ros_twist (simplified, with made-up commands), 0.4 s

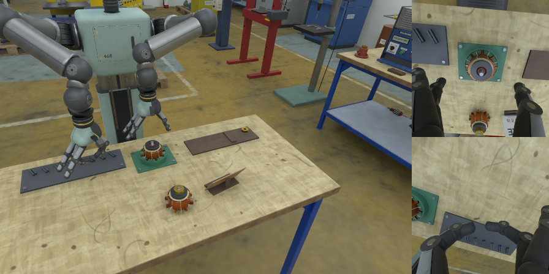R 605 -210 155, 0 0 -100, 44 -90 0, 15, tips 0 -17 129, 23 103 129, 0 15 130, -23 103 129. L 493 23 147, 0 -1 -100, 0 100 -1, 126, tips 0 74 145, 23 -98 133, 0 -73 147, -23 -96 135. Base. Camera 1402 -196 771, -73 38 -57, 43 90 5

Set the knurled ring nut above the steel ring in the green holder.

right_twist: {linear: {x: 0.000, y: 0.000, z: 0.000}, angular: {x: 0.00, y: 0.00, z: 0.00}}
right_gripper: {position: 0.015}
right_thumb: {thumb_x: 0.000, thumb_y: 0.000, thumb_z: 0.000}
right_index: {index_x: 0.000, index_y: 0.000, index_z: 0.000}
right_middle: {middle_x: 0.000, middle_y: 0.000, middle_z: 0.000}
right_ring: {ring_x: 0.000, ring_y: 0.000, ring_z: 0.000}
left_twist: {linear: {x: 0.001, y: 0.012, z: 0.021}, angular: {x: 0.01, y: 0.00, z: 0.01}}
left_gripper: {position: 0.120}
left_thumb: {thumb_x: 0.000, thumb_y: -0.022, thumb_z: 0.001}
left_index: {index_x: 0.000, index_y: -0.004, index_z: -0.003}
left_middle: {middle_x: 0.000, middle_y: 0.016, middle_z: 0.000}
left_ring: {ring_x: 0.000, ring_y: -0.006, ring_z: -0.006}
cmd_vel: {linear: {x: 0.000, y: 0.000}, angular: {z: 0.000}}
